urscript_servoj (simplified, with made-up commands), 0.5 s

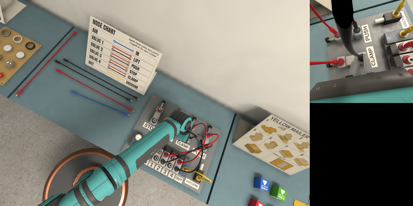R joints 9 -1 107 -34 63 -103, 667 -210 90, 16 -53 -84, -96 -29 0, 13. Base. Camera 369 -26 961, 33 9 -94, 68 -72 17
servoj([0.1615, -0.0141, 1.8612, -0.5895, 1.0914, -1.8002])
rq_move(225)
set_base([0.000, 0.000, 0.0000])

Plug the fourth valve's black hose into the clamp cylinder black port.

servoj([0.1626, -0.0124, 1.8656, -0.5861, 1.0858, -1.7996])
rq_move(255)
